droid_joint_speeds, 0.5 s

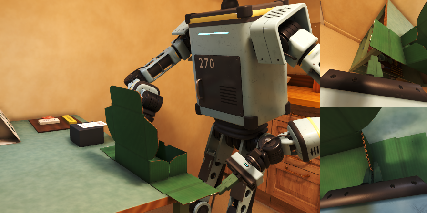R joints 61 22 -84 99 29 -80 77, 441 -53 819, 41 2 -91, 4 -100 -1, 2. L joints -18 51 -25 118 -38 -27 103, 318 296 789, 83 -18 -53, 3 -93 37, 0. Torso joints 504. Base. Camera 923 895 1205, -53 -83 -19, -84 54 2

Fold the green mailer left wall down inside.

[0.00, 0.00, 0.00, 0.00, 0.00, 0.00, 0.00, 1.00, 0.32, -0.10, -0.16, -0.21, 0.15, 0.01, -0.15, 1.00, 0.000, 0.000, 0.000, 0.000]
